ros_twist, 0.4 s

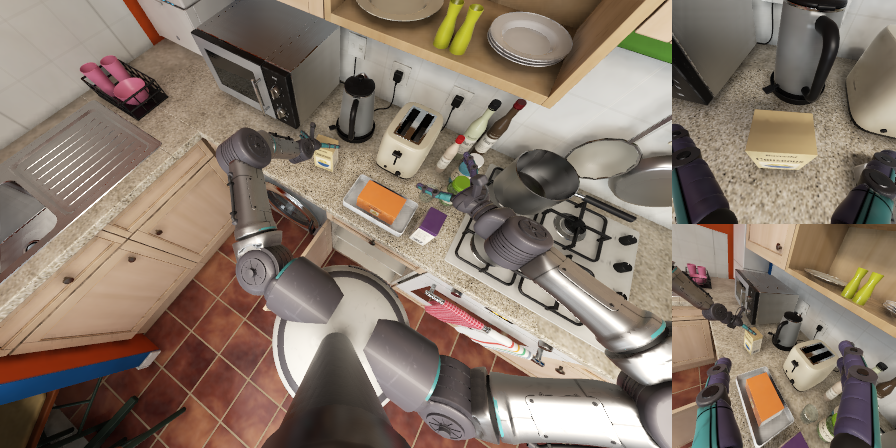R 350 -9 1361, 57 77 -28, 81 -47 35, 83, tips 0 -50 96, 8 49 97, -8 49 97. L 478 388 1090, 82 14 -56, 17 -98 0, 83, tips 0 73 79, 8 -72 81, -8 -73 80. Camera 27 30 1729, 30 20 -93, 55 -84 0

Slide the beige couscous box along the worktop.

right_twist: {linear: {x: 0.000, y: 0.002, z: -0.018}, angular: {x: 0.00, y: 0.00, z: 0.00}}
right_gripper: {position: 0.083}
right_thumb: {thumb_x: 0.000, thumb_y: 0.000, thumb_z: 0.000}
right_index: {index_x: 0.000, index_y: 0.000, index_z: 0.000}
right_middle: {middle_x: 0.000, middle_y: 0.000, middle_z: 0.000}
left_twist: {linear: {x: 0.000, y: 0.000, z: -0.016}, angular: {x: 0.00, y: 0.00, z: 0.00}}
left_gripper: {position: 0.083}
left_thumb: {thumb_x: 0.000, thumb_y: 0.000, thumb_z: 0.000}
left_index: {index_x: 0.000, index_y: 0.000, index_z: 0.000}
left_middle: {middle_x: 0.000, middle_y: 0.000, middle_z: 0.000}
